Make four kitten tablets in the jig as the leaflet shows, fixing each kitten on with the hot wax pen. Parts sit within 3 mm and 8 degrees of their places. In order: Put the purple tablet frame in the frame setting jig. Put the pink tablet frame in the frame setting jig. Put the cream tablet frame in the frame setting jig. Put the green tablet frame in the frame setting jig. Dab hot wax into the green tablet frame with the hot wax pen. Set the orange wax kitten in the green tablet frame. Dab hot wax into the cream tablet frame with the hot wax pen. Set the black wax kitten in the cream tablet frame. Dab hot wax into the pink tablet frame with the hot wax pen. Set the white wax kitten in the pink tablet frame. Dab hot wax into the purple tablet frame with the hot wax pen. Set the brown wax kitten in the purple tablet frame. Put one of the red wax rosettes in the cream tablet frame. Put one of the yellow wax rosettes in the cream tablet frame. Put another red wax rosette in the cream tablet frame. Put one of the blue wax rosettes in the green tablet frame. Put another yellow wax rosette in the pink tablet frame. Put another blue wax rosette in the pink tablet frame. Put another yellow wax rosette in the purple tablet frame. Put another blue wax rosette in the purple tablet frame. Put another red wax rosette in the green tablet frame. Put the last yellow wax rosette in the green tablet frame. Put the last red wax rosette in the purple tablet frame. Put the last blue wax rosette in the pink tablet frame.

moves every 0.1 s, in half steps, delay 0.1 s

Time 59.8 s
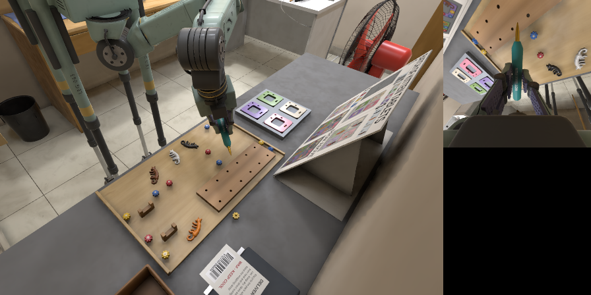C547 R507607373519594529404524484017e504552444

R560494598523528502500e492498566
R562496597523528502500e489498565
R562498597523528502500e486500564
R561500595523526502500e485500562
R559502596523526502500e482500560
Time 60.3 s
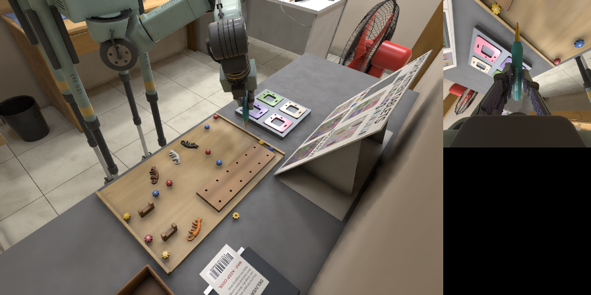C547 R524606400526587542403522514017e502552463

R562504599526526503500e479498559
R562504599527526505500e476498558
R562504597525524506500e478502552
R560506593525524506500e481512553
R555506589523522507500e486522549
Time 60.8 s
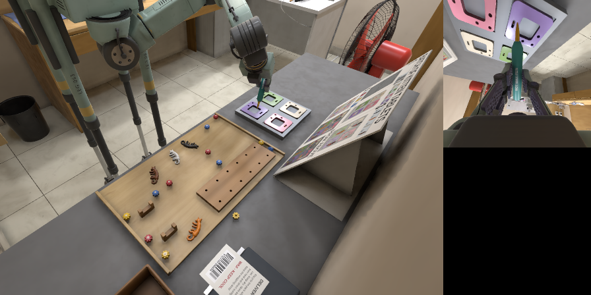C547 R540607426533578554409511540017e496552478

R551506580522520505500e485518543
R536504558517514503500
R523502534510508502500
R511502515
hold
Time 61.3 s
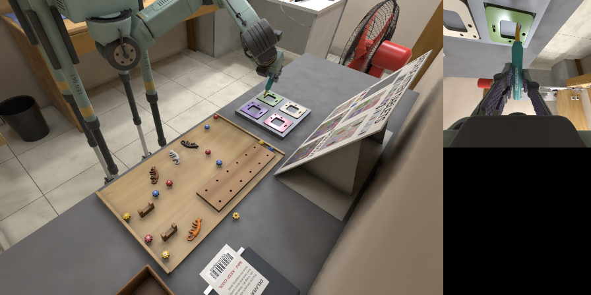C547 R550608442537571560415500553017e493555488

R500500500
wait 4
R500502500
R500504500
R500508500
R499510498
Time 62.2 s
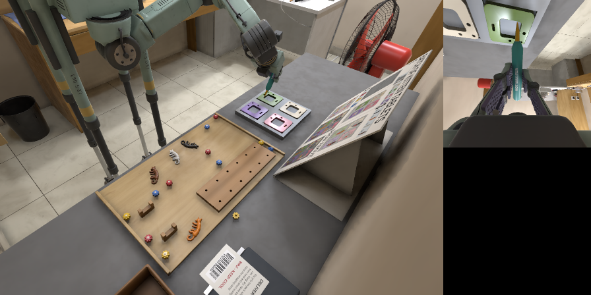C547 R550609442537571560415500553017e493556488

R499510498
R500510500
hold
R500504500
hold
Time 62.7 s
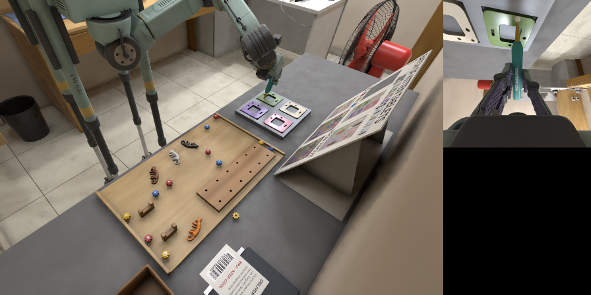C547 R550611442537571560415500553017e493557488

R502502499
R505500496
R506500495
R507500492
R507500492500502500500
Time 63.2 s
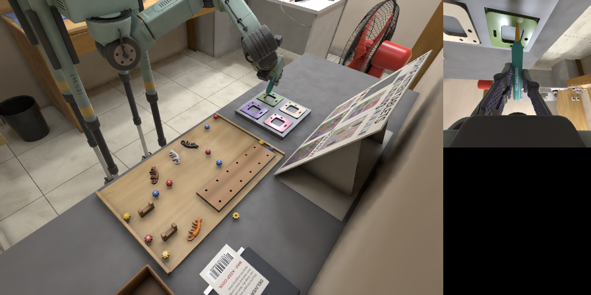C547 R551611441537571560415500553017e494557487

R507498492
R508498494
R508500494
R506500495
R505500496
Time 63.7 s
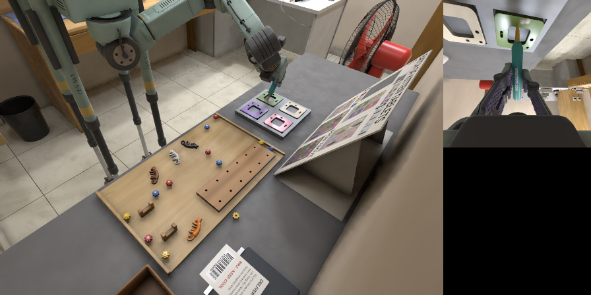C547 R553611439537571560415500553017e495558485

R503500496
R501498497
R502494499
R500490500
R500488500
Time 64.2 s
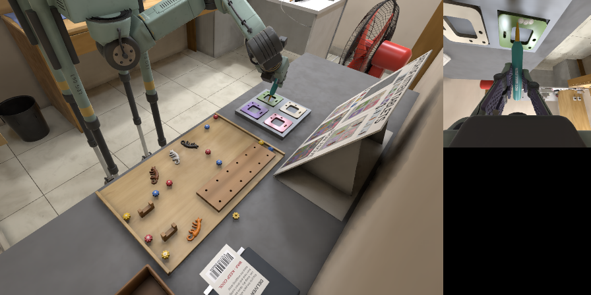C547 R554611438538571560415500553017e496558485

R500490500
R500494500
hold
R500498500
hold
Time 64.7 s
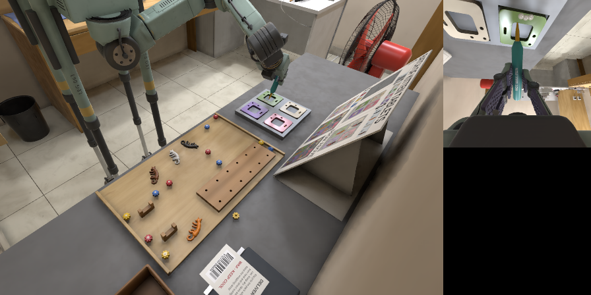C547 R554609438538571560415500553017e495557485

hold
R494498492498498501500
R484496481496496500500e503494492
R469496459489494501500e507496486
R456496439483492501500e512502479
R443496423479488503500e511490468
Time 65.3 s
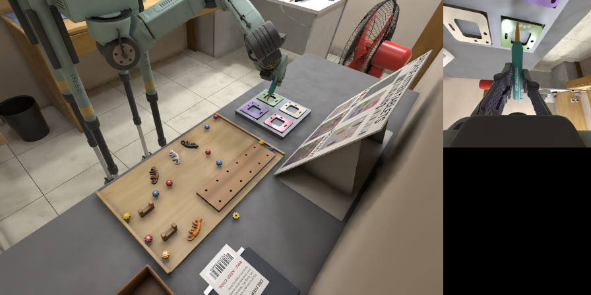C547 R551608434536573558414502551017e496556483

R437496415478486504500e508476461
R435498414475486503500e511486462
R432502413475486503500e516502464
R434504412476486505500e519508460
R434506412477484507500e520510457
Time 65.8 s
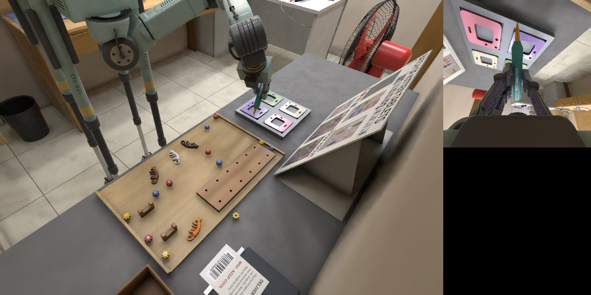C547 R534608412529585545409510539017e499554473

R433510410477484507500e521512455
R434512412477484507500e520514453
R436514413477484508500e517514452
R434518412477484508500e516516450
R435520414477484508500e516520450
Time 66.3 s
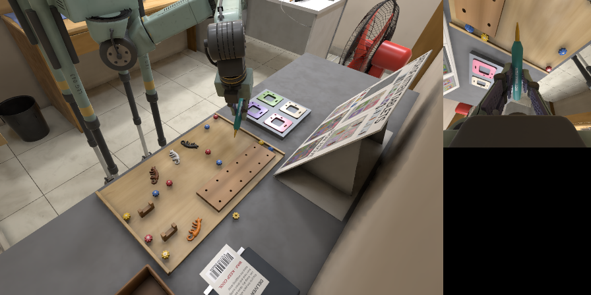C547 R516610389519594530404512524017e504557461

R435522414477484508500e514518451
R436524413479484508500e512516450
R437528415480484509500e511522448
R437528415480484509500e511526448
R439528418480484509500e508524452
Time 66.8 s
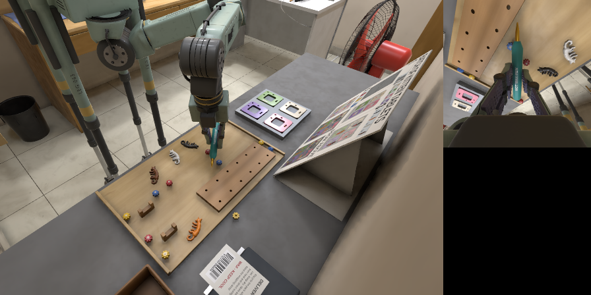C547 R499616366508599514401507507017e508561446

R446528428482486509500e506522457
R456526441484488508500e504520467
R473522462489492505500
R487520482
R495516494
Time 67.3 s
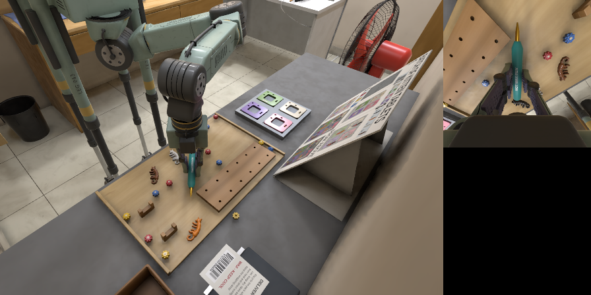C547 R486623349501600501400501495017e509567436

R499512498
R500508500
hold
hold
hold
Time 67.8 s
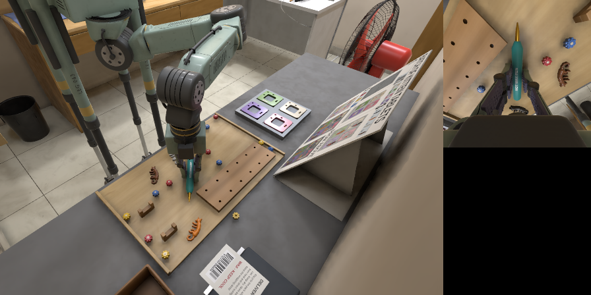C547 R486626348501600500400501495017e510568435

hold
hold
R501500502
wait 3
R500500500500500500510
hold
hold
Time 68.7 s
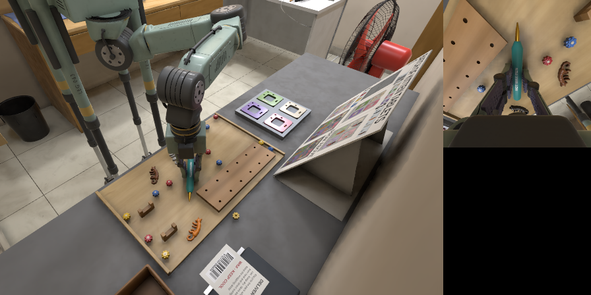C547 R486626348501600500400501495019e510568435

hold
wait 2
R500498500
R500492500
R500484500
R500476500
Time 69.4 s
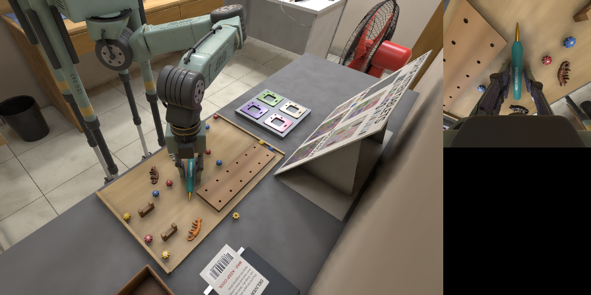C547 R486626348501600500400501495028e510568435

R502474495501494502500
R501472484500484500500
R504476467500470500537e490476474
R506482448500452500500e485474454
R510490433500436500500e483482442
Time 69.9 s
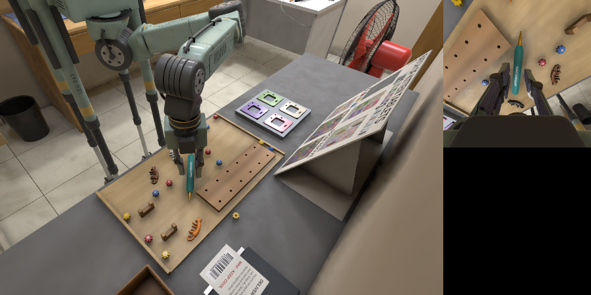C547 R486619345500600500401500483028e508564432

R510494424500428500500e480484434
R510498422499426498500
R510500422499426498500
R510506424497428499500
R511514426497430499500e474502437
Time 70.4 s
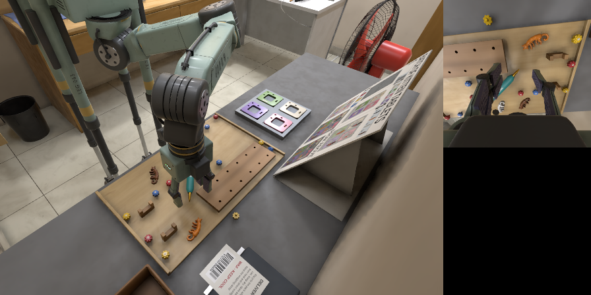C547 R489617325500600501431501428064e503561414

R508518443499444498500e476500449
R505514460499462498500
R503510479497480499500
R501506493
hold
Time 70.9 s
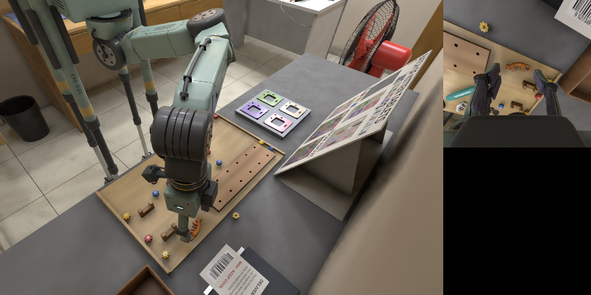C547 R491621312500600501469500405065e497562402

R500500500500500500500
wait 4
R502502499
R502504499
R500506500
R500510500
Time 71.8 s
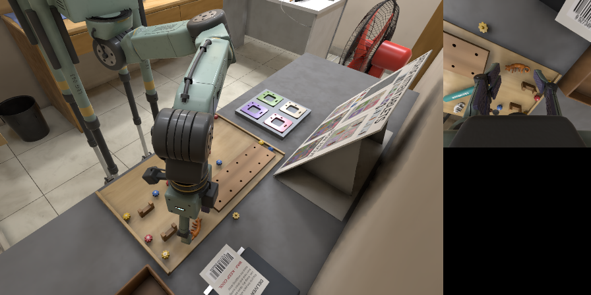C547 R491621312500600500470500405065e498563402

R500512500
R500514500
R500516500
R500516500
R500512500
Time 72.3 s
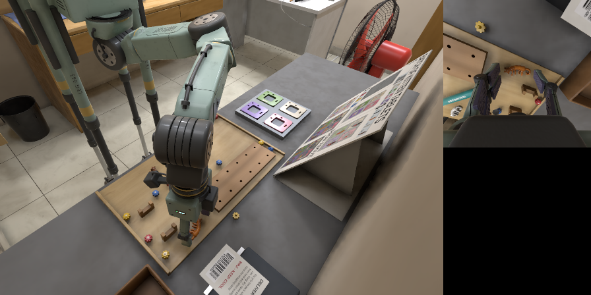C547 R491625312500600500470500405065e498564402

R500508500
hold
hold
R500500500500500500485
hold
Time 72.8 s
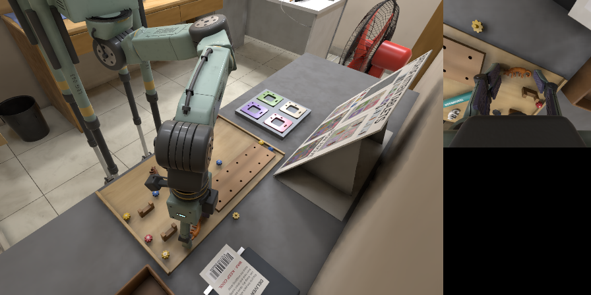C547 R491626312500600500470500405065e498565402

hold
hold
hold
hold
R500500500500500500492
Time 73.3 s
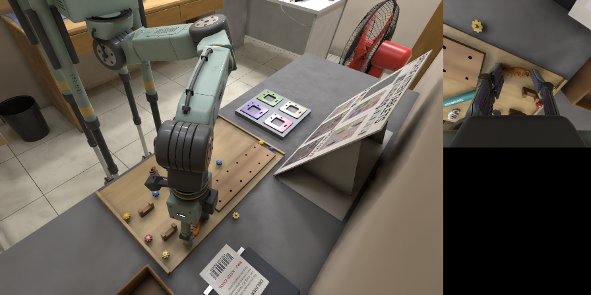C547 R491626312500600500469500405055e498565402

hold
hold
R500498500
R500496500
R500492500
R501488502
